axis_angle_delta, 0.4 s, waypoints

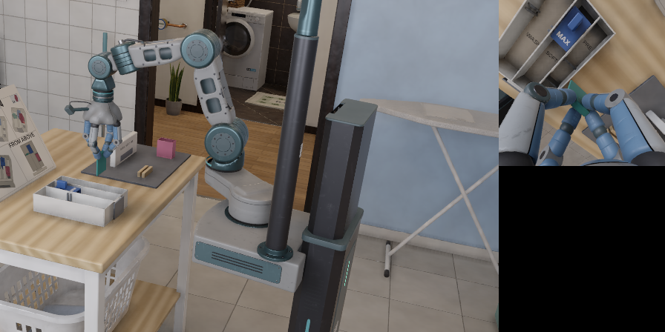R 561 -17 149, 0 0 -100, 12 -99 0, 26, tips 0 -24 157, 14 0 158, 0 20 156, -14 0 158. Base. Camera -381 1388 797, 30 -88 -36, -93 -36 11

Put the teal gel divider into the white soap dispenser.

position: 2.0 14.7 -1.4; rotation: 0.34 -0.63 0.70 0.7; gripper: 2.3; thumb: 0.0 0.2 0.0; index: -0.3 0.0 -0.2; middle: 0.0 -0.1 -0.1; ring: 0.3 0.0 -0.2
base: 0.0 0.0 0.0
